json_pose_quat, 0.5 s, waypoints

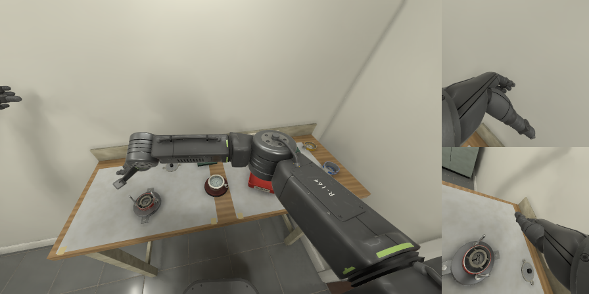R 429 255 104, 0 0 -100, 59 80 0, 23, tips 50 85 64, 22 117 86, 4 125 89, -14 118 86, -32 100 76. L 500 502 366, 79 -58 -22, -58 -81 3, 81, tips 13 10 103, 18 -89 104, 3 -90 105, -11 -90 102, -24 -88 86. Base. Camera 135 1 523, 72 -3 -69, -3 -100 0
{"right": {"position": [0.429, 0.255, 0.104], "rotation": [0.000, -0.312, -0.950, 0.000], "gripper": 0.023, "thumb": [0.050, 0.085, 0.064], "index": [0.022, 0.117, 0.086], "middle": [0.004, 0.125, 0.089], "ring": [-0.014, 0.118, 0.086], "little": [-0.032, 0.100, 0.076]}, "left": {"position": [0.500, 0.502, 0.366], "rotation": [0.204, 0.747, -0.230, 0.589], "gripper": 0.081, "thumb": [0.013, 0.010, 0.103], "index": [0.018, -0.089, 0.104], "middle": [0.003, -0.090, 0.105], "ring": [-0.011, -0.090, 0.102], "little": [-0.024, -0.088, 0.086]}, "base": [0.000, 0.000, 0.000]}

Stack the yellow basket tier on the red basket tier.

{"right": {"gripper": 0.000, "thumb": [0.019, 0.038, 0.069], "index": [0.014, 0.044, 0.106], "middle": [0.005, 0.037, 0.066], "ring": [-0.009, 0.033, 0.059], "little": [-0.019, 0.032, 0.053]}, "left": {"rotation": [0.204, 0.747, -0.230, 0.590]}}
